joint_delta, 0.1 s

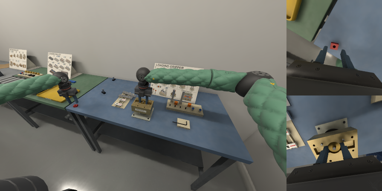R joints 93 16 -93 104 -88 87 -87, 664 145 106, 0 0 -100, -9 -100 0, 38. L joints 112 91 -117 104 88 -84 31, 602 712 51, 0 0 -100, 30 -95 0, 44. Torso joints 620. Base. Camera 147 27 545, 79 18 -58, 23 -97 0

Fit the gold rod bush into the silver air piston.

R500500500499500500499515 B500500500
